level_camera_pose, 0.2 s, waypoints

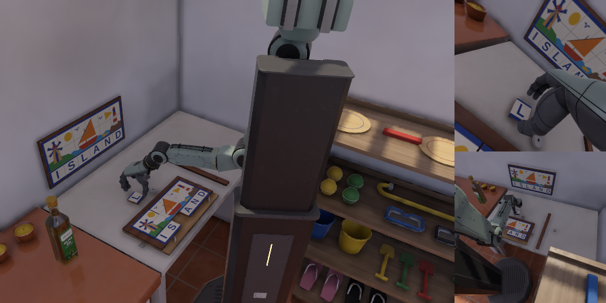R -306 1090 1172, 0 100 1, -93 0 38, 67, tips 19 13 149, 30 99 150, 8 99 150, -14 49 79. Base. Camera 1145, 5 59 81, 100 -8 0
R424772543500600501407500538067t500500500i500500500m500500500r500500500 B500500500

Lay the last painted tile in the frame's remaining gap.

R423773543500600500407500537067
